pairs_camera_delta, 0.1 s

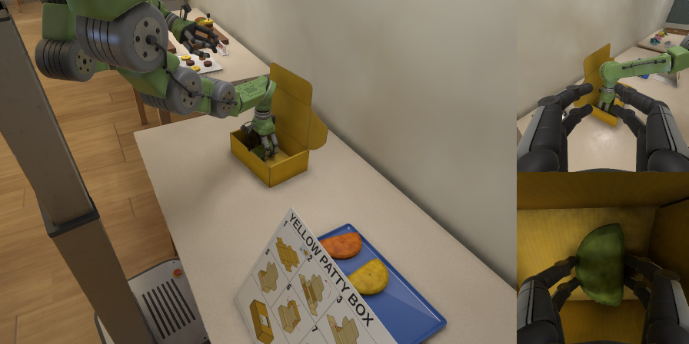R 15 -86 1328, 0 76 65, -57 -53 62, 66, tips 18 -45 147, 18 38 147, -18 39 147, -18 -44 147. L -164 -431 1200, 83 56 -8, -45 58 -68, 30, tips 18 23 147, 18 -23 146, -18 -23 147, -18 23 147. Base. Camera 1618, 0 -76 -65

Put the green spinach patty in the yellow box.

R: position x=-1 y=+4 z=+3 rotation rx=+0.3 ry=+0.1 rz=-0.1 grip=-14 thumb thumb_x=+0 thumb_y=+1 thumb_z=+0 index index_x=+0 index_y=-2 index_z=+0 middle middle_x=+0 middle_y=-2 middle_z=+0 ring ring_x=+0 ring_y=+3 ring_z=+0 | L: position x=+0 y=+0 z=-1 rotation rx=+0.1 ry=+0.0 rz=+0.0 thumb thumb_x=+0 thumb_y=+0 thumb_z=+0 index index_x=+0 index_y=+0 index_z=+0 middle middle_x=+0 middle_y=-1 middle_z=+1 ring ring_x=+0 ring_y=+0 ring_z=-1 | base forward=+0 left=+0 turn_left=+0.0
